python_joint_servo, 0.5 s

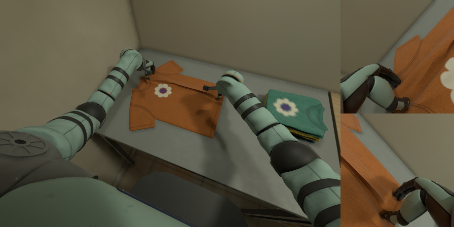R joints 58 4 -40 51 30 -73 70, 614 2 13, 0 1 -100, 100 0 0, 35, tips 13 16 104, 18 63 105, 3 63 105. L joints 36 30 -3 64 49 -68 19, 613 373 13, 1 0 -100, -100 0 -1, 35, tips 13 -16 104, 18 -64 105, 3 -63 105. Torso joints 275. Base. Head 22 53. Camera 106 29 589, 48 23 -85, 38 -92 -3
right.servo_j([1.004, 0.063, -0.701, 0.896, 0.521, -1.277, 1.228])
right.gripper.move(0.035)
right.move_thumb(0.013, 0.016, 0.104)
right.move_index(0.018, 0.063, 0.105)
right.move_middle(0.003, 0.063, 0.105)
left.servo_j([0.630, 0.532, -0.047, 1.118, 0.850, -1.192, 0.326])
left.gripper.move(0.035)
left.move_thumb(0.013, -0.016, 0.104)
left.move_index(0.018, -0.064, 0.105)
left.move_middle(0.003, -0.063, 0.105)
torso.move(0.275)
base.move(0.000, 0.000, 0.000)
head.move(0.391, 0.929)

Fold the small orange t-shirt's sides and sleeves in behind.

right.servo_j([1.000, 0.064, -0.702, 0.897, 0.519, -1.276, 1.229])
right.gripper.move(0.000)
right.move_thumb(0.016, 0.050, 0.094)
right.move_index(0.017, 0.040, 0.099)
right.move_middle(0.003, 0.048, 0.102)
left.servo_j([0.626, 0.531, -0.048, 1.116, 0.848, -1.186, 0.323])
left.gripper.move(0.000)
left.move_thumb(0.015, -0.049, 0.094)
left.move_index(0.017, -0.040, 0.099)
left.move_middle(0.003, -0.049, 0.101)
